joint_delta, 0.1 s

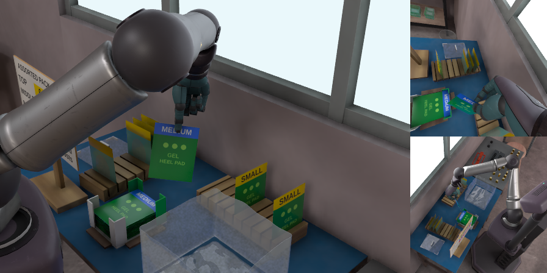R joints 39 53 81 98 -42 61 -10, 471 157 211, -28 -20 -94, 45 84 -31, 0, tips 15 39 124, 17 54 125, 7 45 65, -10 42 57, -22 41 52. Torso joints 683. Base. Camera 51 -711 707, 43 77 -48, 87 -49 1

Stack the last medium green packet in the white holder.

R484427472543520479648500t501504498i501495498m500500500r500500500l500500500 B500500500
